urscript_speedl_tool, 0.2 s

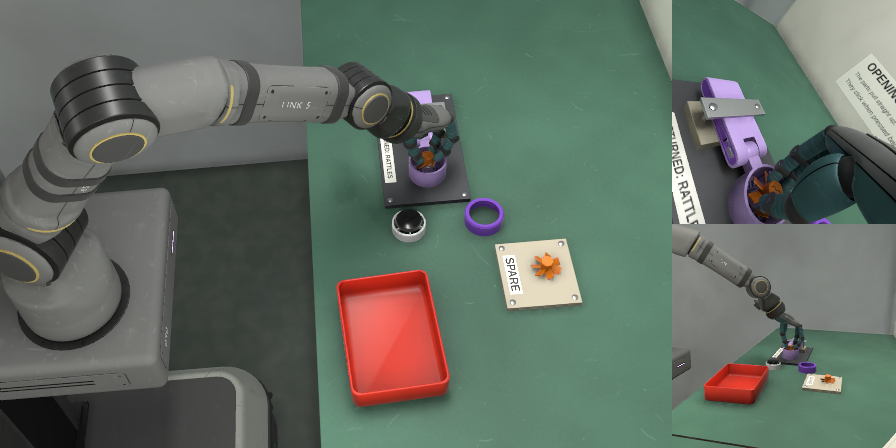R 65 928 801, 2 100 1, 87 -2 49, 10, tips 14 26 105, 18 49 106, 4 49 105. Camera 979, -5 80 59, 100 7 0

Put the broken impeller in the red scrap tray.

speedl(in_tool([0.000, -0.001, -0.025, 0.00, 0.00, 0.00]), a=5)
rq_move(255)
set_thumb([-0.003, 0.021, -0.007])
set_index([-0.001, -0.006, -0.005])
set_middle([0.000, -0.008, 0.001])
